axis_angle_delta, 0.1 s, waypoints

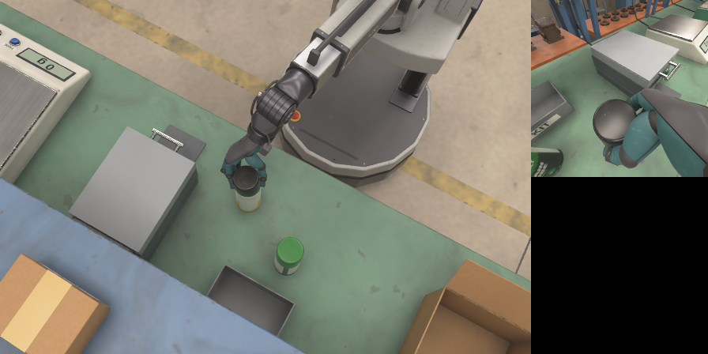R 721 -72 153, 37 47 -80, 39 -86 -33, 59, tips 14 12 123, 23 85 123, 5 88 122, -13 80 119, -28 82 106. Camera 1099 155 1544, -28 -13 -95, -49 87 2

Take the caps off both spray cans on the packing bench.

position: 0.0 0.3 0.0; rotation: 0.97 0.24 -0.05 1.1; gripper: 5.2; thumb: 0.0 -0.1 0.0; index: 0.0 0.1 0.0; middle: 0.0 0.1 0.0; ring: 0.0 0.1 0.0; little: 0.0 0.0 0.0
